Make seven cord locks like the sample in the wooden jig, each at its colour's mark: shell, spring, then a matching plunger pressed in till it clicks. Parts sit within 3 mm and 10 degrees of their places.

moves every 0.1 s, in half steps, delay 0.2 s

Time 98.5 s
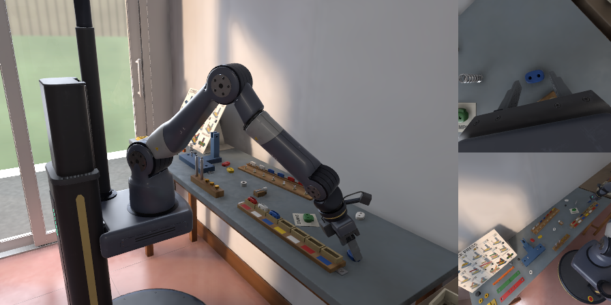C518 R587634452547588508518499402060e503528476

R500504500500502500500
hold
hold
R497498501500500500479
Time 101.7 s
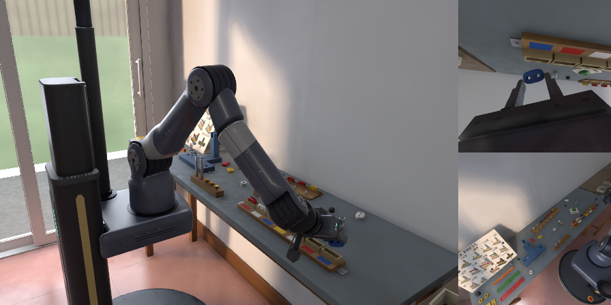C518 R573621447567558547430527566042e491527461

R496514500530522506500
R499522502
R500516500
hold
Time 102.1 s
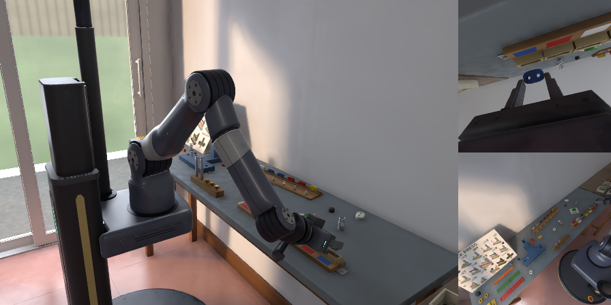C518 R572623447573548548445500584042e491530457

hold
hold
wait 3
R499508502
R499516502501500498500
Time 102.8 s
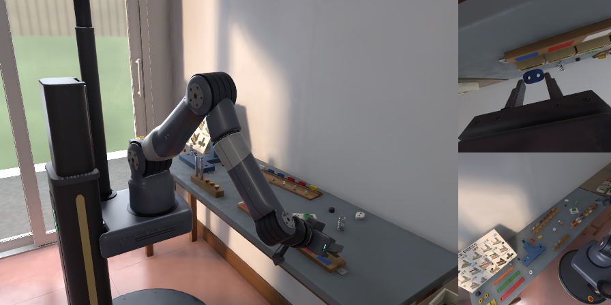C518 R572625447573549548445501584042e492531456

R499516502
R500512500
R500508500
R500506500501500498506
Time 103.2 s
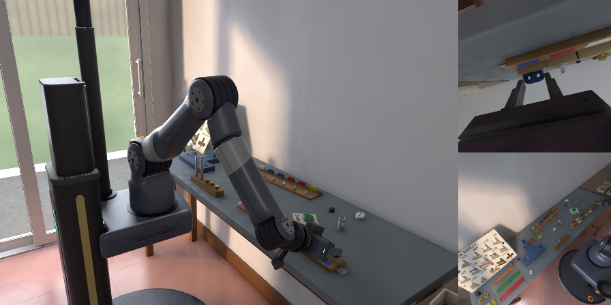C518 R572628447574548548445501584042e493533455

hold
hold
hold
hold
